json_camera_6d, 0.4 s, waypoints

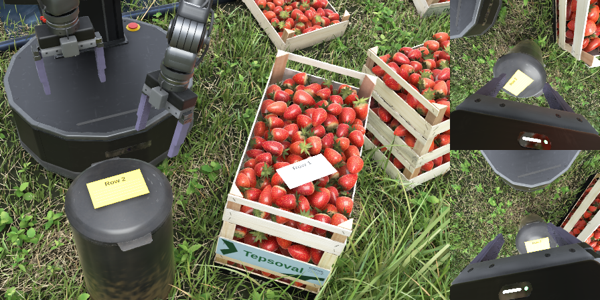R -331 -152 1269, -4 68 73, 92 -26 29, 110. L -151 -28 1284, -29 77 57, 73 56 -39, 95. Camera 1430, 4 -68 -73
{"right": {"position": [-0.331, -0.152, 1.269], "rotation": [-0.390, -0.687, 0.613, 0.920, -0.261, 0.294], "gripper": 0.110}, "left": {"position": [-0.151, -0.028, 1.284], "rotation": [0.618, -0.303, 0.725, 0.729, 0.565, -0.386], "gripper": 0.095}}

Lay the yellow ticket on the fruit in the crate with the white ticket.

{"right": {"position": [-0.332, -0.151, 1.269], "rotation": [-0.390, -0.687, 0.613, 0.920, -0.261, 0.294], "gripper": 0.110}, "left": {"position": [-0.240, 0.056, 1.291], "rotation": [0.816, 0.002, 0.579, 0.422, 0.681, -0.598], "gripper": 0.095}}
